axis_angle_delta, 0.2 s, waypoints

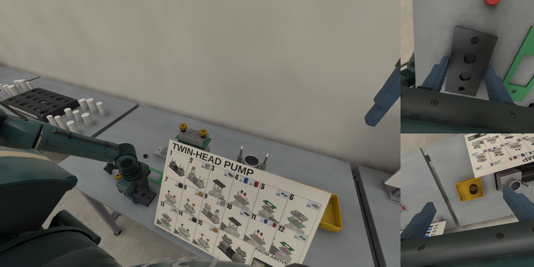R 394 -136 477, 0 0 -100, 0 100 0, 110. L 308 411 14, 0 0 -100, 100 6 0, 57. Base. Head 29 40. Camera 104 41 612, 67 37 -64, 48 -88 0

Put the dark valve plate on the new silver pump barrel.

left position: 0.0 0.0 0.0; gripper: 4.6
base: 0.0 0.0 0.0
